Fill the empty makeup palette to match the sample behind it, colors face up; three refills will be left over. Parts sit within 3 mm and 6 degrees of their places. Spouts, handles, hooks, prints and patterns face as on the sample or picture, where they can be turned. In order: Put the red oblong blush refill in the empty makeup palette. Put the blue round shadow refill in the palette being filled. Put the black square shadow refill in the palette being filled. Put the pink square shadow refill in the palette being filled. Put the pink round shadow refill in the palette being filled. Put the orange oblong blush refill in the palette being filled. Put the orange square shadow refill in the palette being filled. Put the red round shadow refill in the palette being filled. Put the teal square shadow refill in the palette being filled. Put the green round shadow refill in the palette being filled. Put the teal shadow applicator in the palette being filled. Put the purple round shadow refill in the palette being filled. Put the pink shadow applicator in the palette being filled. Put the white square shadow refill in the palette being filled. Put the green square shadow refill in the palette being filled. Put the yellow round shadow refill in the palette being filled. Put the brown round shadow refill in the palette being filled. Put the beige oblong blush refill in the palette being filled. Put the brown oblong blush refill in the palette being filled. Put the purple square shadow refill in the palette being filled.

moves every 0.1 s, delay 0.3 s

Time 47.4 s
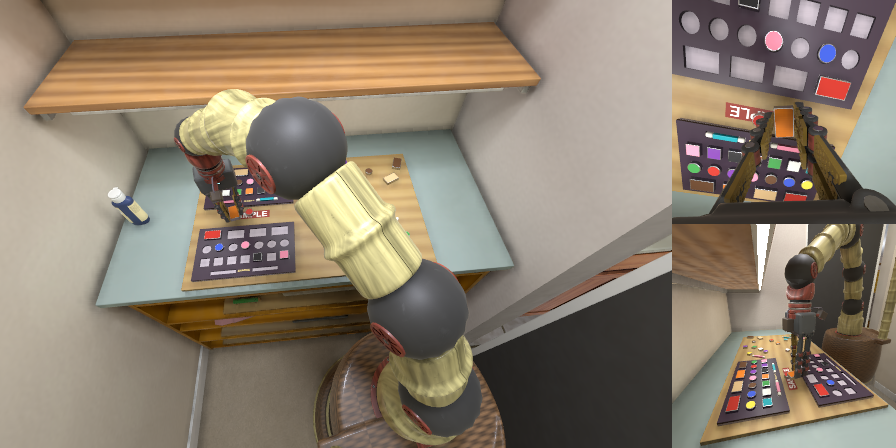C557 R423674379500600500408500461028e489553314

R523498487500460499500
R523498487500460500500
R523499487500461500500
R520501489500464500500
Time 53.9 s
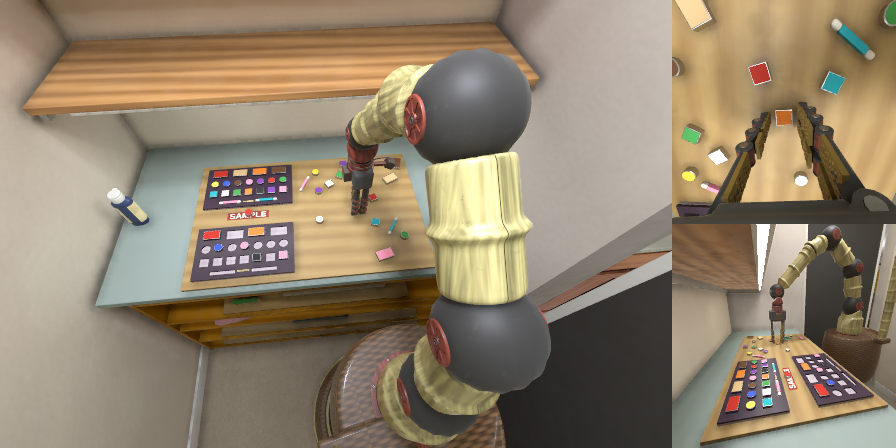C557 R513681391500600500519500402038e529542314

hold
hold
R501498499500500500492
R501492499
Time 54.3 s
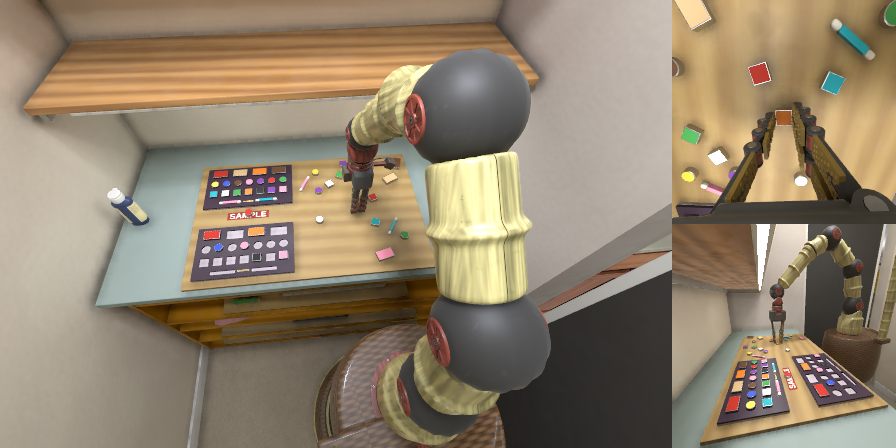C557 R513681392500600500519500402024e529542315

R500486499
R496481496
R489482492
R478485486500501500500
R467491481
R458495476499502501500
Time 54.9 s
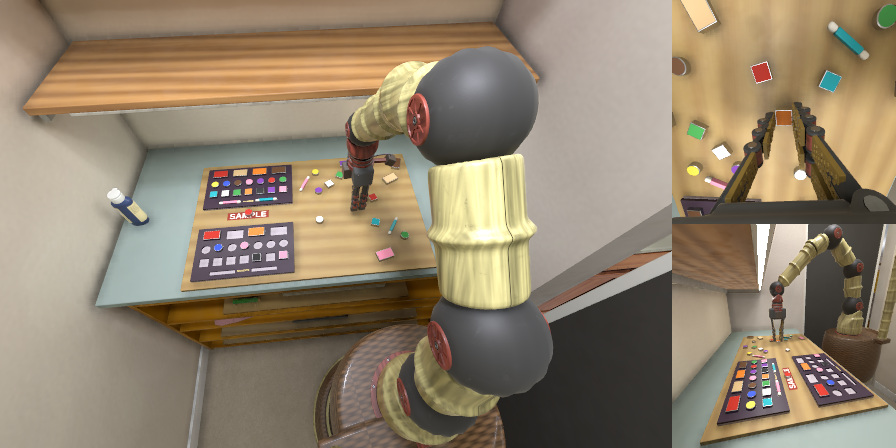C557 R513677391500600500519500402024e529540312

R453497472
R451499470499502501500
R450499470
R450499471500501501500
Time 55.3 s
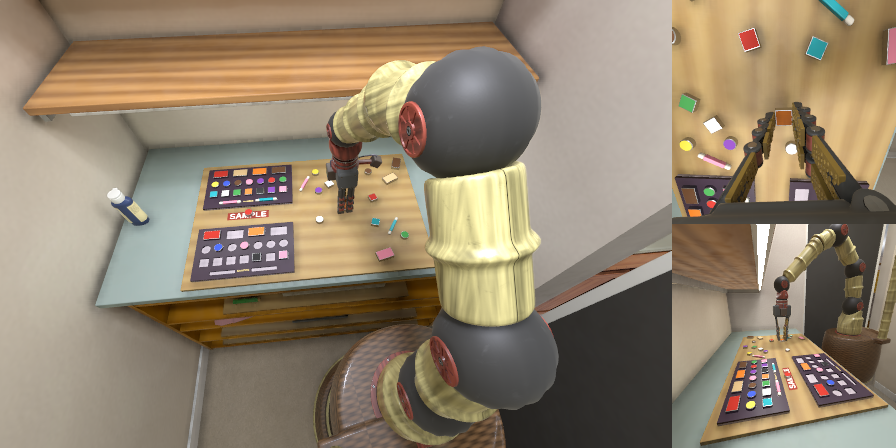C557 R501673385501600500517500402024e525538307

R450498471500501501500
R451499471
R451499471499502501500
R451499470
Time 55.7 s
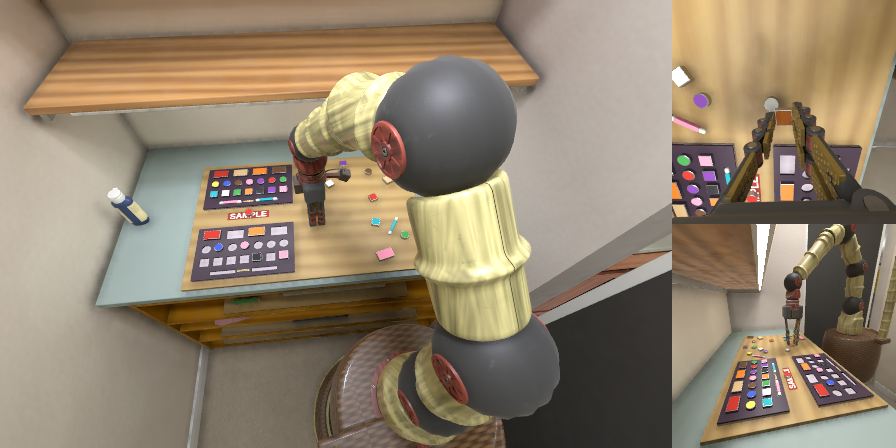C557 R481673373501600500516500401024e519537302

R450498471499502502500
R450498471
R451499471
R456501474500501501500
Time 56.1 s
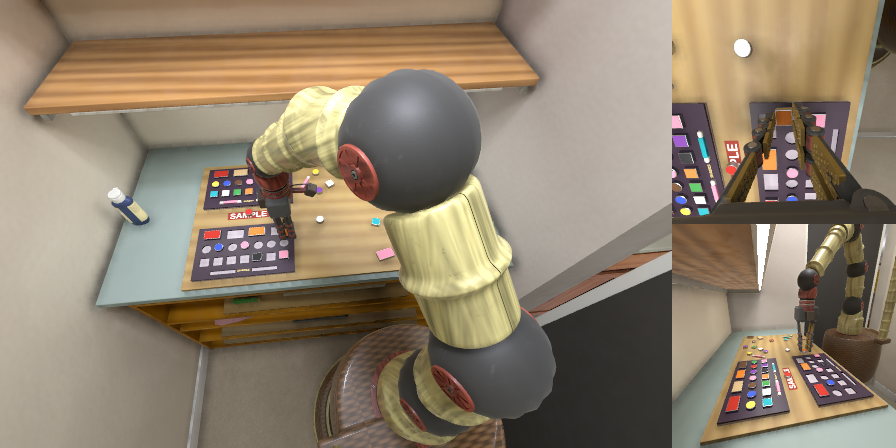C557 R461673362501600500513500401024e511537298

R463503478500502501500
R475504485
R484503490
R493501496
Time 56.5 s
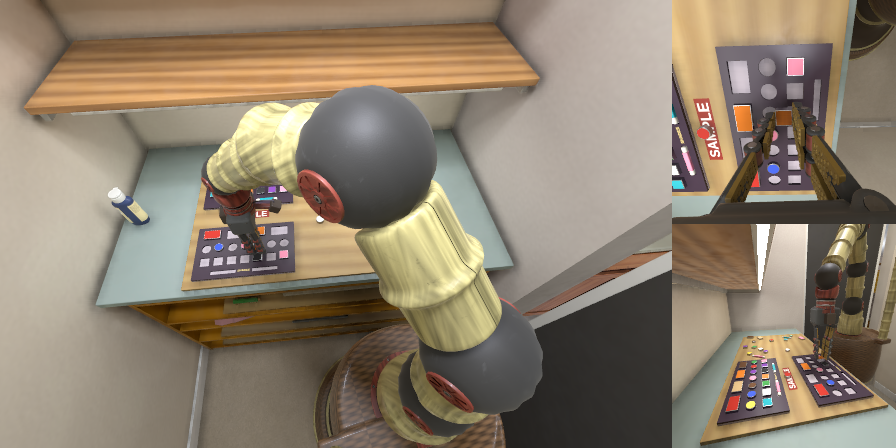C557 R442674351501600500512500401024e503539296

hold
hold
R501498499
hold
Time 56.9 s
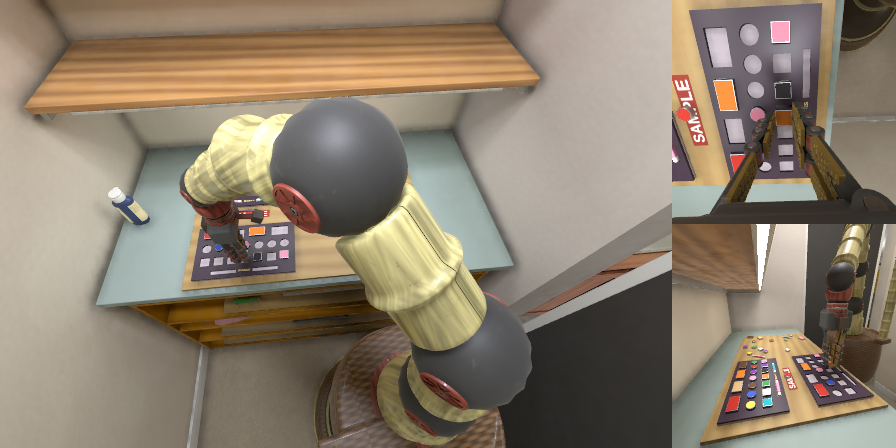C557 R434675346500600500511500401024e499541295

R501500499
R501504499
R502507499
R501508499
R501506499
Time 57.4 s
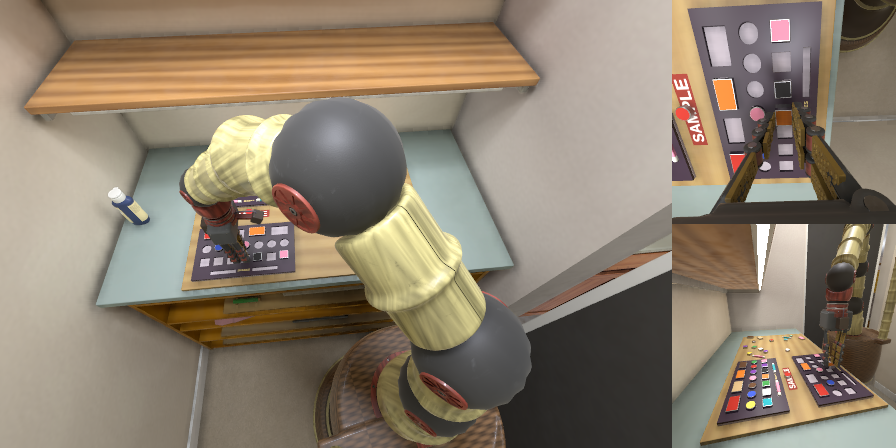C557 R434676346500600500510500401024e499541295

R501505499
hold
hold
R501500500500500500510
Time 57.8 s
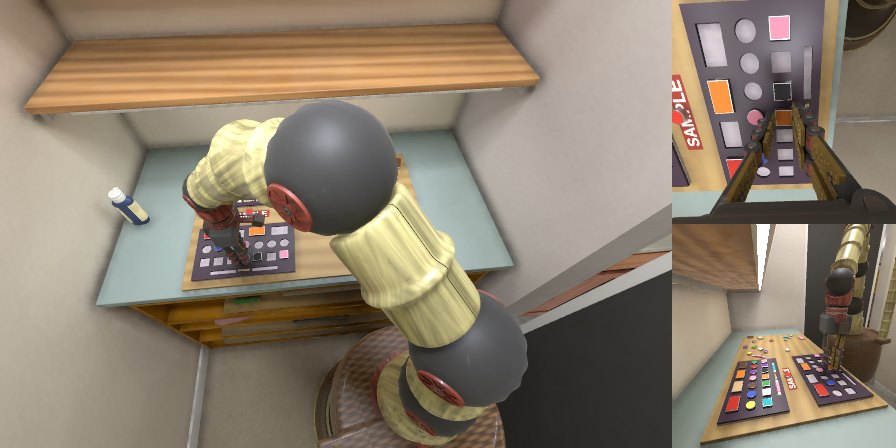C557 R434679346500600500510500401024e498542296

R501500500500500500505
hold
hold
hold
hold
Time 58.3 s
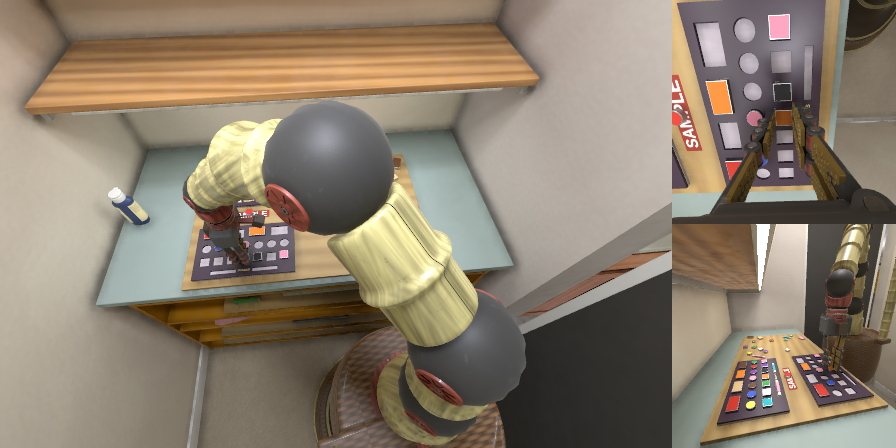C557 R434680346500600500510500401024e497543297

R502497499
R502492499
R502486500500501500500
R501483504500507500500
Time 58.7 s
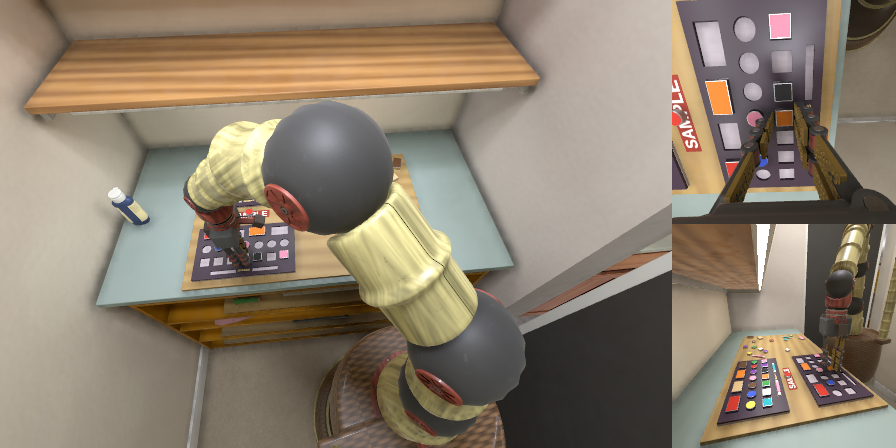C557 R434680346500600500510500401029e497543297

R500486511500514500507
R499492522500523500500
R498496533500530501500
R498498542499537500500
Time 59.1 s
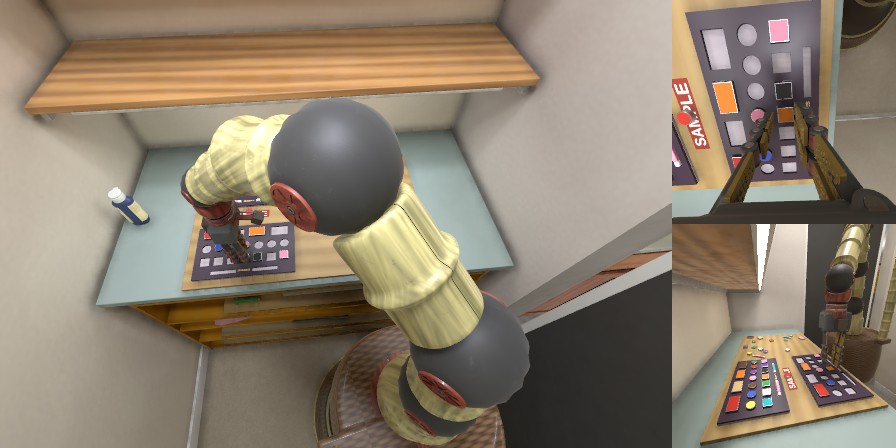C557 R434676347500600500504500400029e499541296

R498499547500540500500
R497500549500541500500
R497501548501540501500
R498502544501538501500
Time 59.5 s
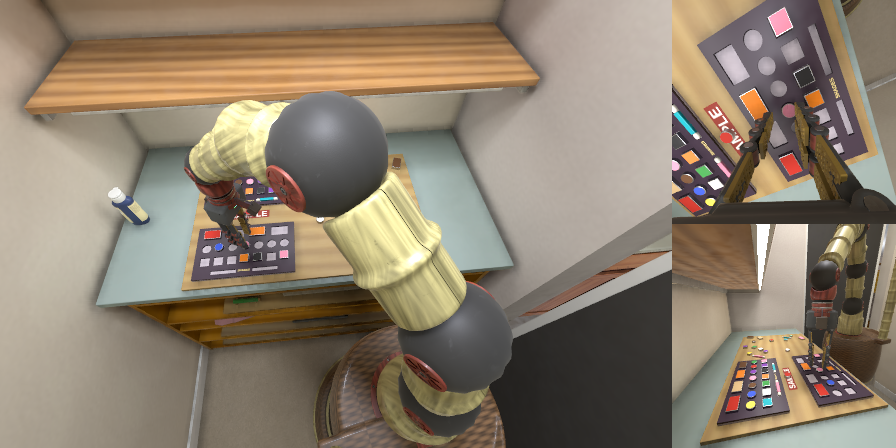C557 R433675361500600499461499408034e497544302

R499503537501534500500
R500504526501526500500
R500504516501518500500
R500501506501509501500
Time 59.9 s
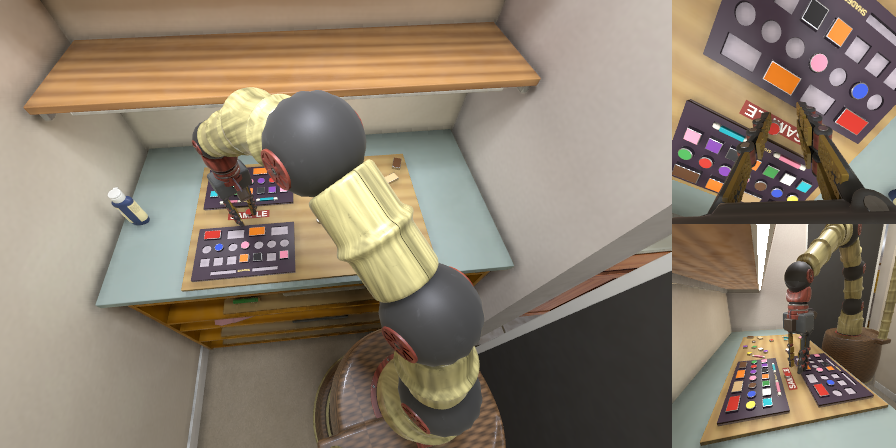C557 R431676380500600499419500441036e493551313

R501498501
hold
R501498499500500500500
hold
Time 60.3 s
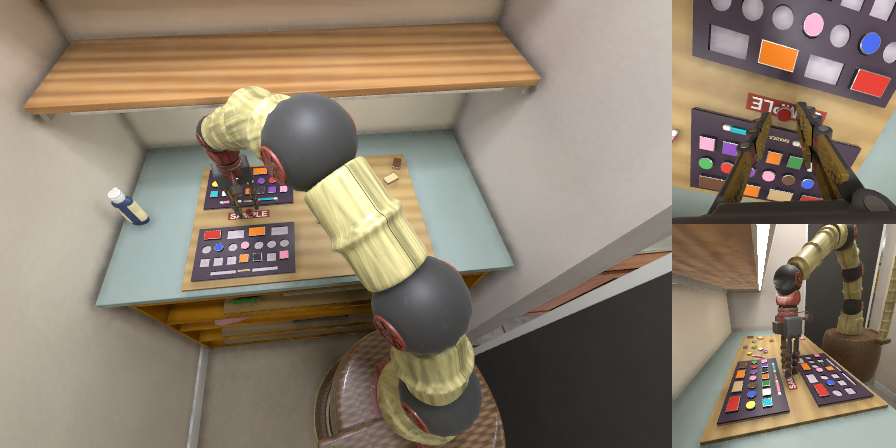C557 R431678386500600500408500461036e492555318

hold
R500501500
R499504500
R500506500
